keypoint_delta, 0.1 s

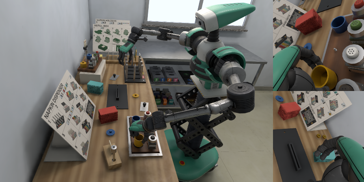R -39 518 1200, 0 100 0, -71 0 -71, 51, tips 15 13 124, 24 80 125, 6 80 125, -10 40 66, -22 39 59. L 60 683 654, -1 100 1, 71 1 -71, 41, tips 15 -18 124, 24 -74 125, 6 -74 125, -10 -42 56, -22 -42 51. Base. Camera 751, 4 53 85, 100 -7 0

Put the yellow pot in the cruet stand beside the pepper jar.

R500500500497500497503500503t500500500i500500500m500500500r500500499l500500500 L499500501489500508510501488t501486498i499507499m500507499r500500500l501501501
